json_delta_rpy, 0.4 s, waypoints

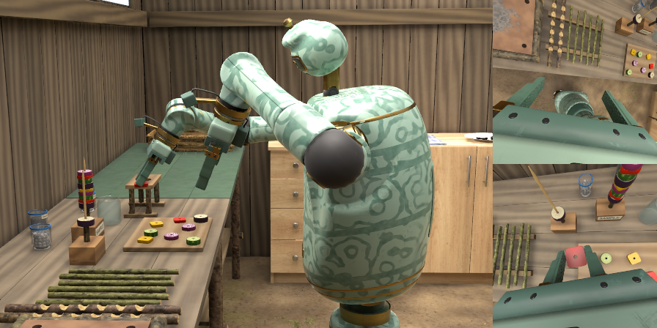R 599 -162 205, 53 13 -84, 24 -97 0, 36. L 350 286 327, 37 -23 -90, -8 -97 21, 110. Base. Camera 180 1533 586, 7 -98 -19, -100 -7 -1

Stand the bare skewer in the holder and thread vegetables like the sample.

{"right": {"position": {"x": 116.1, "y": 71.1, "z": 73.9}, "rotation": {"roll": 0.2, "pitch": -0.2, "yaw": -5.5}, "grip": 0.30}, "left": {"position": {"x": -0.2, "y": 0.0, "z": 0.1}, "rotation": {"roll": -0.1, "pitch": 0.0, "yaw": 0.0}}, "base": {"forward": 0.0, "left": 0.1, "turn_left": 0.0}}
